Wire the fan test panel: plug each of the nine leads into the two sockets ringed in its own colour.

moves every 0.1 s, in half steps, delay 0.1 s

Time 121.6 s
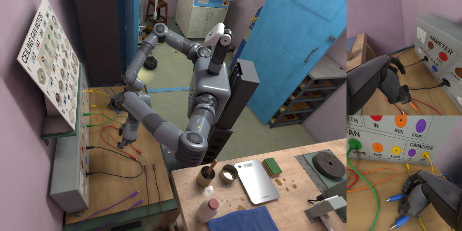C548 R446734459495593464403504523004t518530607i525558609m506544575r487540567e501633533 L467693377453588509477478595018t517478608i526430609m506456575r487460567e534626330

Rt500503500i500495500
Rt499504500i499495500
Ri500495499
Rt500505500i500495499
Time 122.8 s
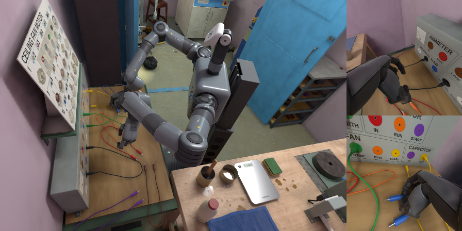C548 R446729459495593464403504524000t517534607i524550609m506544569r487541561e503630535 L467693377453588509477478595018t517478608i526430609m506456575r487460567e534626330

R502488499t501505498i500495497m500500497r500500497
Rm500500497
Rt501506498m500500497r500501498
hold
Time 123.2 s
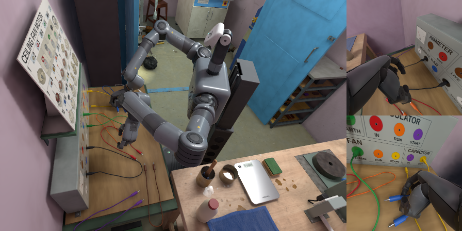C548 R446728459495593464403504524000t517534608i524550609m506544565r487541558e503629535 L466693377453588509477478595018t517478608i526430609m506456575r487460567e534626330

R502488501499506496500
R505470497498516485500m500501499r500501499e504472493
R517450490494528476500e506466491
R531436477490536468500i500494496r500501499
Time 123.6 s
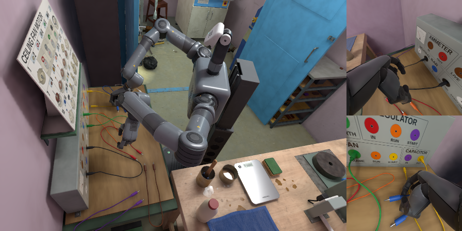C548 R448722458500593462407514535000t517534608i524550609m506545564r487542557e504625534 L466693377453588509477478595018t517478608i526430609m506456575r487460567e534626330

R542430466488538466500
R549430455485538465500t501507497i499493495
R550438445482540466500t501508497i499492495
R546446436482540468500t501509496i499491494
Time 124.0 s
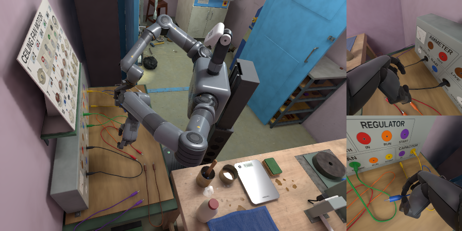C548 R458707449509587451428540556000t517534608i524550609m506545564r486543557e505620532 L467693377453588509477478595018t517478608i526430609m506456575r487460567e534626330

R538454427479540470500t501510496
R527462420477542471500t502511495i499490493
R514472417474542472500
R502480414474540474500e479516455
